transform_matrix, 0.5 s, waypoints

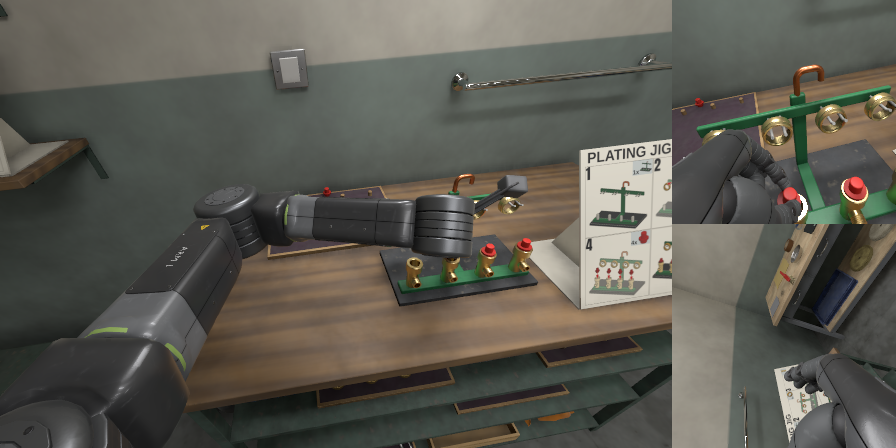R 410 -259 1338, 91 40 10, 40 -81 -43, 96, tips 15 -12 123, 21 106 124, 4 106 125, -13 107 122, -28 104 102. L 568 96 939, 37 -33 -87, -71 -71 -4, 2, tips 16 -36 124, 16 -61 125, 7 -45 62, -10 -43 56, -22 -42 51. Base. Head 33 32. Camera 125 48 1317, 64 46 -61, 54 -84 -6
right matrix: 0.090 0.397 0.913 0.410 -0.432 -0.811 0.395 -0.259 0.897 -0.430 0.099 1.338; gripper: 0.096; thumb: 0.015 -0.012 0.123; index: 0.021 0.106 0.124; middle: 0.004 0.106 0.125; ring: -0.013 0.107 0.122; little: -0.028 0.104 0.102
left matrix: 0.602 -0.706 0.373 0.568 -0.625 -0.708 -0.329 0.096 0.496 -0.035 -0.867 0.939; gripper: 0.002; thumb: 0.016 -0.036 0.124; index: 0.016 -0.061 0.125; middle: 0.007 -0.045 0.062; ring: -0.010 -0.043 0.056; little: -0.022 -0.042 0.051
base: 0.000 0.000 0.000
head: 0.572 0.565

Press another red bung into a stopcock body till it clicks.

right matrix: 0.089 0.398 0.913 0.410 -0.431 -0.811 0.396 -0.259 0.898 -0.429 0.099 1.338
left matrix: 0.576 -0.704 0.416 0.572 -0.591 -0.710 -0.383 0.090 0.565 -0.026 -0.825 0.927; gripper: 0.000; thumb: 0.017 -0.047 0.121; index: 0.018 -0.049 0.121; middle: 0.007 -0.045 0.063; little: -0.021 -0.041 0.051
head: 0.570 0.564
